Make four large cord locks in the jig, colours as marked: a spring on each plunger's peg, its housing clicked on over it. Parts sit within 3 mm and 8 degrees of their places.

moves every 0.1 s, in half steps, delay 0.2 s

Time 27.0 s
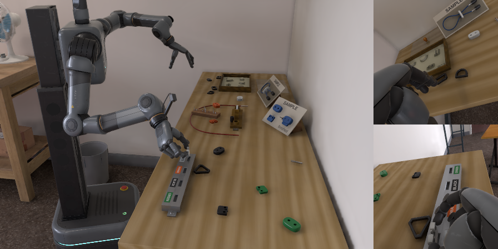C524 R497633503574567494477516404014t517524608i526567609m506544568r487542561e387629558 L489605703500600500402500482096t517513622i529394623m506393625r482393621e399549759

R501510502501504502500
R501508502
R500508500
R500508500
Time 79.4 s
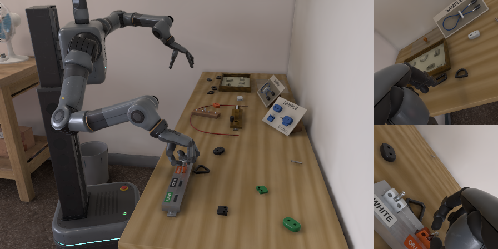C524 R495634482514597480599486498003t517532607i525560609m506544571r487540563e388613530 L489605703500600500402500482096t517513622i529394623m506393625r482393621e399549759

R498490501m500500502r500500502
R500480503
R500468510501496502500
R501458522502492503500
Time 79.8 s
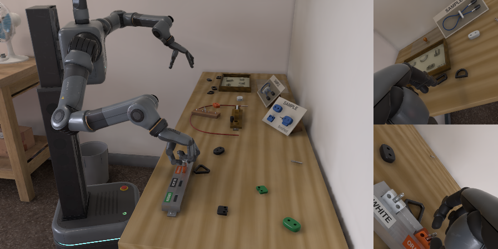C524 R495632483514597480599486497004t517532607i525561609m506544575r487540566e388612529 L489605703500600500402500482096t517513622i529394623m506393625r482393621e399549759

R503456539503486505500
R508458556504480509500t500497500i500503500
R513466570507474513500t501492501i501508500
R515474580509468513500t500486500i501513500
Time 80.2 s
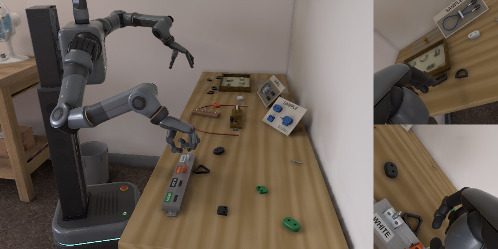C524 R496623491511598483599490507004t517531607i525561609m506544575r487540567e389609526 L489605703500600500402500482096t517513622i529394623m506393625r482393621e399549759

R516480584509466513500i501511500
R516486584508468514500t500493500
R516490584508468514500i500503500
R516492584509468513500
